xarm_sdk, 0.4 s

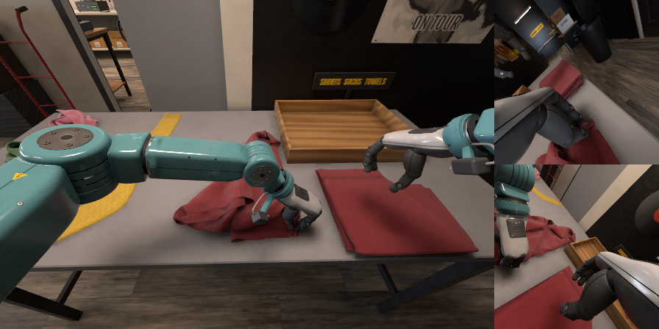R 473 -288 980, 0 0 -100, 94 33 0, 46, tips 15 16 125, 21 77 126, 4 77 125. L 438 -126 838, -1 0 -100, -1 100 0, 0, tips 15 -34 124, 21 -48 125, 7 -49 126. Base. Head 0 43. Camera 188 0 1278, 73 0 -68, 0 -100 0
right.set_servo_cartesian([472.6, -287.9, 980.1, -179.9, 0.0, 109.4])
right.set_gripper_position(407)
right.move_thumb(14.8, 16.3, 124.6)
right.move_index(21.3, 77.3, 125.6)
right.move_middle(3.9, 77.1, 125.2)
left.set_servo_cartesian([438.0, -125.9, 838.2, 179.9, -0.4, -179.7])
left.set_gripper_position(0)
left.move_thumb(15.3, -33.8, 124.5)
left.move_index(21.2, -48.4, 125.0)
left.move_middle(7.2, -49.2, 126.0)
base.move(0.0, 0.0, 0.0)
head.move(0.0, 42.9)

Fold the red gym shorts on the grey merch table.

right.set_servo_cartesian([472.9, -288.0, 979.9, -179.9, 0.0, 109.4])
right.set_gripper_position(408)
right.move_thumb(14.7, 16.3, 124.6)
right.move_index(21.3, 77.2, 125.6)
right.move_middle(4.0, 77.9, 125.4)
left.set_servo_cartesian([438.9, -121.1, 865.9, 179.8, -0.5, -179.7])
left.move_thumb(18.7, -67.2, 109.3)
left.move_index(18.5, -27.7, 114.0)
left.move_middle(5.3, -36.0, 118.7)
base.move(-0.1, 0.2, 0.0)
